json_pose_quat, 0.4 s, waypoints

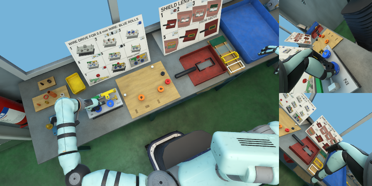R 321 -392 347, 0 0 -100, 100 0 0, 81, tips 13 -10 103, 18 89 104, 3 89 105. L 518 365 101, 0 -1 -100, -9 100 -1, 15, tips 21 -20 104, 13 -58 105, 6 -38 53. Base. Camera 243 240 966, 28 -13 -95, -42 -91 0
{"right": {"position": [0.321, -0.392, 0.347], "rotation": [0.000, 0.706, 0.708, 0.000], "gripper": 0.081, "thumb": [0.013, -0.010, 0.103], "index": [0.018, 0.089, 0.104], "middle": [0.003, 0.089, 0.105]}, "left": {"position": [0.518, 0.365, 0.101], "rotation": [0.000, 0.044, -0.999, 0.004], "gripper": 0.015, "thumb": [0.021, -0.020, 0.104], "index": [0.013, -0.058, 0.105], "middle": [0.006, -0.038, 0.053]}, "base": [0.000, 0.000, 0.000]}

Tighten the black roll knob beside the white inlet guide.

{"right": {"position": [0.320, -0.392, 0.347], "rotation": [0.001, 0.706, 0.708, 0.000]}, "left": {"position": [0.517, 0.365, 0.101], "rotation": [0.001, 0.081, -0.997, 0.004], "gripper": 0.017, "thumb": [0.014, -0.018, 0.104], "index": [0.013, -0.059, 0.105], "middle": [0.006, -0.037, 0.058]}}
